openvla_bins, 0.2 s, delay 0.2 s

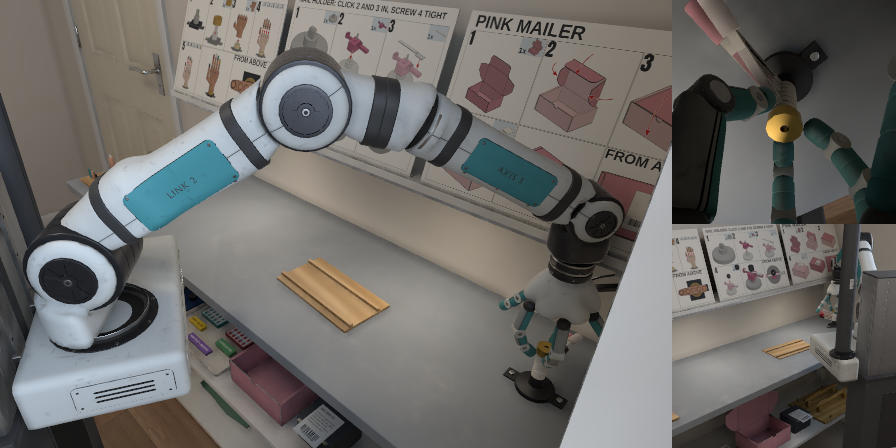R 339 198 791, 0 86 51, -77 32 -55, 33, tips 0 -24 146, 103 -34 137, 15 20 147, -15 20 147, -102 -33 139. Base. Camera 654, 1 -87 -50

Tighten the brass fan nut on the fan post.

128 128 128 128 60 88 52 128 128 128 128 128 128 128 128 128 128 128 128 128 128 129 128 128 128
